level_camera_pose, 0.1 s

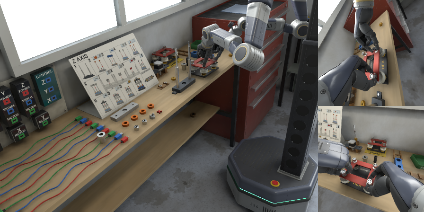R 264 618 1527, -33 85 -41, -77 1 63, 7, tips 15 31 125, 16 62 126, 7 45 63, -10 42 56, -22 42 51. L 197 617 1446, -23 97 3, -15 0 -99, 8, tips 15 -31 125, 16 -62 126, 7 -45 63, -10 -42 56, -22 -42 51. Base. Camera 698, -4 51 86, 100 8 0
R566654632467585459423501563007t500500500i500500500m500500500r500500500l500500500 L549654612477597503485500401008t500500500i500500500m500500500r500500500l500500500 B500500500

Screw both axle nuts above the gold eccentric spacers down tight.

R566655632480585451408501539012t500497500i500502499 L549654612477597496516500401011t500502500i500498500
